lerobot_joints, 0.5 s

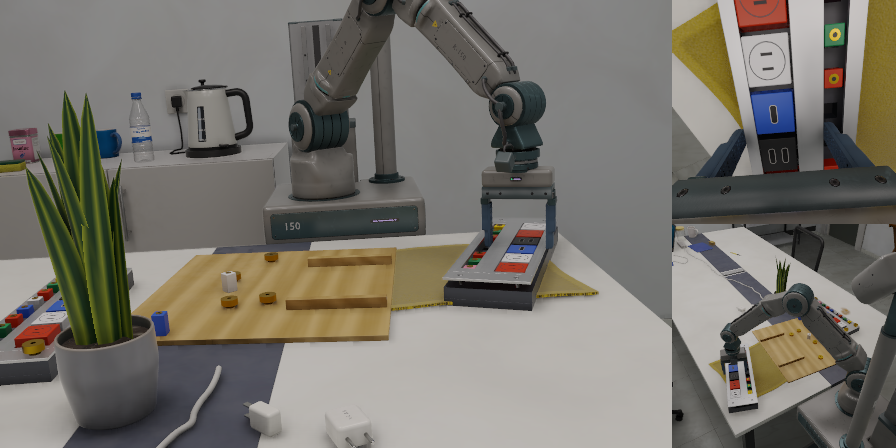R joints -34 41 6 92 -6 46 63, 500 343 52, 0 0 -100, -36 -93 0, 88. Torso joints 430. Base. Camera 1643 87 355, -97 -4 -22, -3 100 -7
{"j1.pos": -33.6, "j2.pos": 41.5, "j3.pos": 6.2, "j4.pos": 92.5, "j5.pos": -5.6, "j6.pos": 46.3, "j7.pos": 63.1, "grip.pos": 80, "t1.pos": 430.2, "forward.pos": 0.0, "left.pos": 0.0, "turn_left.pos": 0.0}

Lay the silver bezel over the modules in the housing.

{"j1.pos": -33.7, "j2.pos": 42.3, "j3.pos": 6.1, "j4.pos": 92.4, "j5.pos": -5.7, "j6.pos": 45.7, "j7.pos": 63.2, "grip.pos": 71, "t1.pos": 430.3, "forward.pos": 0.0, "left.pos": 0.0, "turn_left.pos": 0.0}
